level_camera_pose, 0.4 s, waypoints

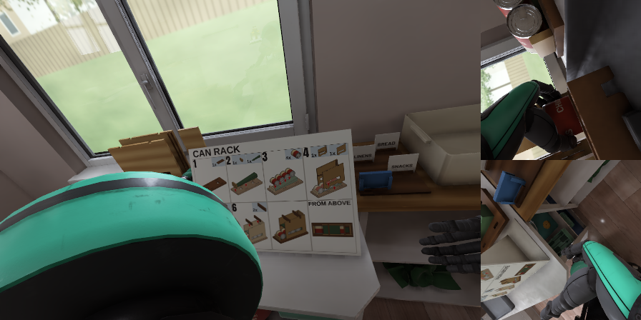R 255 400 227, -95 21 23, 27 92 27, 96, tips 15 -12 123, 21 106 124, 4 106 125, -13 107 122, -28 104 102. L -292 458 664, -34 36 87, -93 0 -36, 62, tips 16 -6 125, 21 -84 125, 3 -83 125, -13 -82 121, -27 -80 109. Base. Head 63 27. Camera 520, -14 54 83, 97 25 0
R564600307405521523527592527096t500500500i500500500m500500500r500500500l500500500 L427615416466536587407500464062t500500500i500500500m500500500r500500500l500500500 B500500500 E500500

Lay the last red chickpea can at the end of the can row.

L431601413471547583407505465047t500475498i499514499m500506499r500503500
